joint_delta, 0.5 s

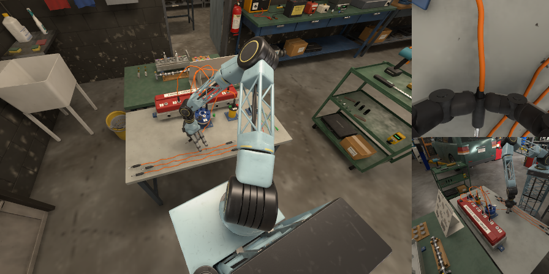R joints 39 64 44 110 113 -45 31, 635 -46 49, -10 -1 -99, -95 -29 10, 7, tips 0 -17 156, 30 105 172, 0 13 159, -30 109 169. Torso joints 633. Base. Camera 5 170 975, 53 -27 -81, -45 -89 0

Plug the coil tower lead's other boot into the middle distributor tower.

R614406626684238348588493t500517490i500503498m500471480r500489506 T499 B500500500
